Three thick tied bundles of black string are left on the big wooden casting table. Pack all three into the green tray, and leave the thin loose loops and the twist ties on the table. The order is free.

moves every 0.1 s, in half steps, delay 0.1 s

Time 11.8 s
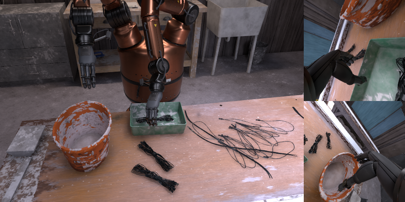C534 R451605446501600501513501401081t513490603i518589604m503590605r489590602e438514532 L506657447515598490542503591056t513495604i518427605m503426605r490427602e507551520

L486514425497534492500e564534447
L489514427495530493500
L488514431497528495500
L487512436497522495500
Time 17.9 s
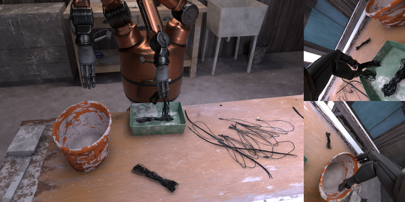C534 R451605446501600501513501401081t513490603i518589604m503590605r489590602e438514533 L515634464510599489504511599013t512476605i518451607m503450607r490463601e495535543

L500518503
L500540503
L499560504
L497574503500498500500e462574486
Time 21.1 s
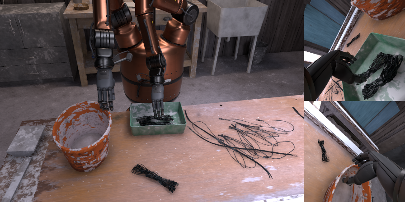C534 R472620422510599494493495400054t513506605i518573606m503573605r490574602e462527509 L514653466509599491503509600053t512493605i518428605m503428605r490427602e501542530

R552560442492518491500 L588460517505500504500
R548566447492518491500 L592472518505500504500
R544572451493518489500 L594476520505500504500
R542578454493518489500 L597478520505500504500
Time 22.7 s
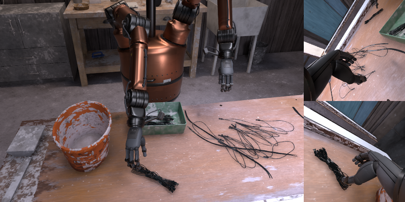C534 R493661399521596481464489407054t513506605i518573606m503573605r490574602e489574493 L582636482500600500503500600053t512493605i518428605m503428605r490427602e572519533

hold
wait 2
R503520500t500504500i500496500m500495500r500495500
R504542498
R505556497500502500500t500504500i500496500m500495500r500495500
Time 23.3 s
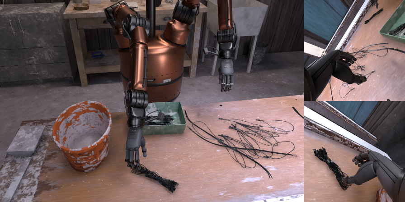C534 R493664399521596481464489407051t513508605i518571606m503571605r490571602e489578493 L582636482500600500503500600053t512493605i518428605m503428605r490427602e572519533

R505558497t500504500i500495500m500495500r500495500 L500500500
R504550498t500504500m500495500r500495500 L500500500
R503534500t500504500i500495500m500495500r500495500
R502518501t500504500i500495500m500495500r500495500
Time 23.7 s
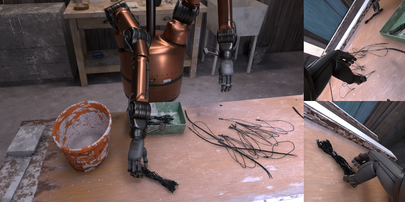C534 R494675398521596481463489408041t513512605i518566606m503564605r490565602e489590493 L582636482500600500503500600053t512493605i518428605m503428605r490427602e572520533

Rt500504500i500494500m500495500r500495500
Rt500504500i500494500m500495500r500495500
Rt500504500i500494500m500495500r500495500
R499516502499502502500t500505500i500494500m500495500r500495500
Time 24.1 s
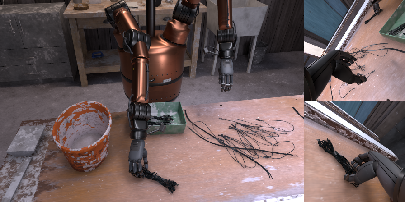C534 R494675398521596481464490407033t512513605i518559606m503558605r490559602e489590493 L582636482500600500503500600053t512493605i518428605m503428605r490427602e572520533

Rt500505500i500494500m500495500r500495500
Rt500506500i500494500m500495500r500495500
R497514500t501506500i500494500m500495500r500495500
R497508500t501507500i500494500m500495500r500494500
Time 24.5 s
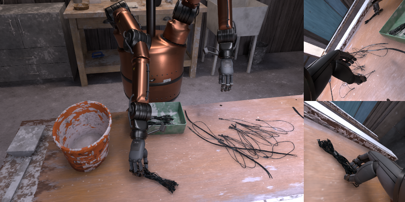C534 R494675399521596481463489408026t512514605i518552606m504552605r490553602e490590493 L582636482500600500503500600053t512493605i518428605m503428605r490427602e572520533

R498506499i500493500m500495500r500494500
R498504499t500508500i500493500m500494500r500494500
Rt500507500i500493499m500494500r500494500
Ri500493498m500494499r500494500
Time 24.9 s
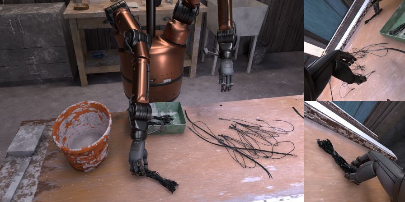C534 R494675398520596480463489408016t513518605i518546606m503546606r490546603e490589493 L582636482500600500503500600053t512493605i518428605m503428605r490427602e572520533

Rt500505499i500497499m500494499r500494500
Rm500493499r500495499
R499506502t500513497i499493497m500497498
Rt501521495i499489496m501496497
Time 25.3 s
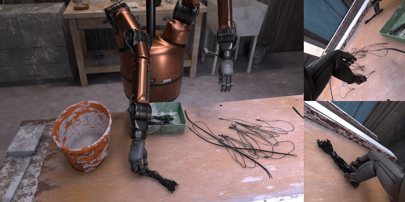C534 R494675398520596480463488408015t513517605i518545606m503542606r489540602e490590494 L582636482500600500503500600053t512493605i518428605m503428605r490427602e572520533

R499500504t502528492i498485494m501495496r500499500
R499490504
R501472508
R505444515500498500500t502527491i499484493m500492496
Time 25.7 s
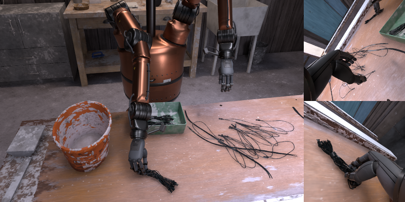C534 R494674399520596480463489408014t513519605i517546606m504544606r489539602e491585494 L582636482500600500503500600053t512493605i518428605m503428605r490427602e572520533

R509424526502494501500i500483493
R511410533503490503500
R513404540505486504500
R515404544506484505500t502527492
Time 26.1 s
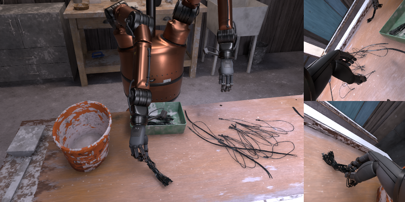C534 R496657405520596482468489406013t512519605i517546607m503544606r489539602e492562496 L582636482500600500503500600053t512493605i518428605m503428605r490427602e572520533

R515410550506482505500
R519414558505480507500
R524424568505480507500i500482493
R527438579506480505500m501491497
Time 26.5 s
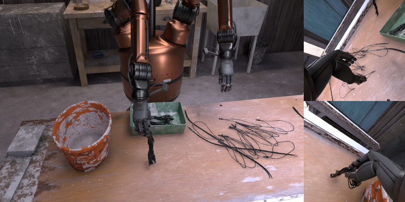C534 R500637417518598488482491402013t512520605i516546607m503544606r489538602e490540505 L582636482500600500503500600053t512493605i518428605m503428605r490427602e572520533

R528452587508478507500t502528491m501491496
R531464593508478507500m501490496
R533476597506480505500t502530491i497484493
R533488597506482505500
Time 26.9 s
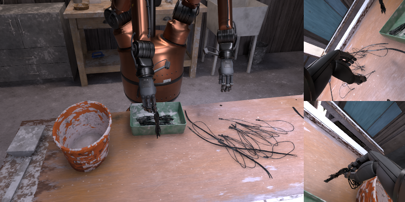C534 R507628437515599495499495400012t513519606i519543606m502543606r489538602e490526517 L582636482500600500503500600053t512493605i518428605m503428605r490427602e572520533

R533494597506482505500i497484493
R533498597505484504500m502490496
R529500586505486504500t502531491
R522500566503490503500
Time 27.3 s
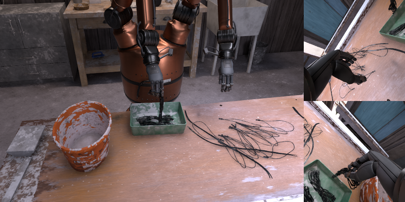C534 R513627458512599500512498401012t512519606i518543606m501542606r489538602e494519528 L582636482500600500503500600053t512493605i518428605m503428605r490427602e572520533

R515500544502494501500t503531490
R507500519
Rt503532490i498484493
R500500500502500501500m503490496
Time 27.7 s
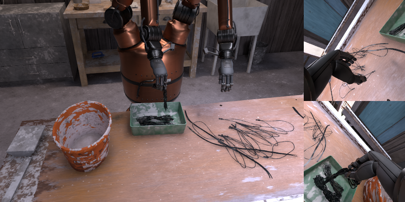C534 R516627466510599501516499401012t512519606i518543606m501542607r489538602e496517531 L582636482500600500503500600053t512493605i518428605m503428605r490427602e572520533

hold
Rm503489495
hold
hold
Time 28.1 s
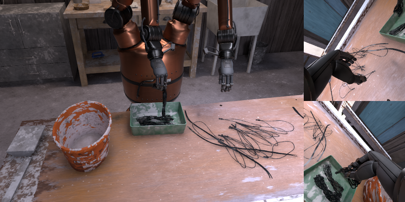C534 R516627466510600502516500401011t513518606i518541605m502542607r489538602e496517531 L582636482500600500503500600053t512493605i518428605m503428605r490427602e572520533

hold
hold
hold
hold
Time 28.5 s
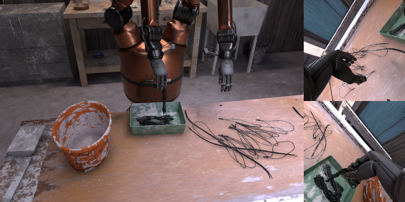C534 R516627466510599502516500401010t512518606i518540605m502542607r489538602e496517531 L582636482500600500503500600053t512493605i518428605m503428605r490427602e572520533

R500518500e514512493
R499538502t503533489e527526484
R500556503
R497568503500502500500
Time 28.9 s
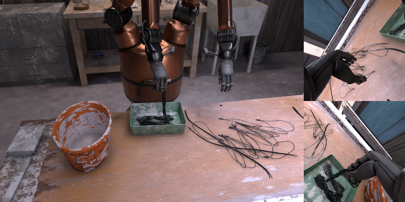C534 R516632466510599502516500401008t513519606i517537604m502543607r489538602e501522528 L582636482500600500503500600053t512493605i518428605m503428605r490427602e572520533

R489576504
R482576506498502499500
R471570506
R462566507
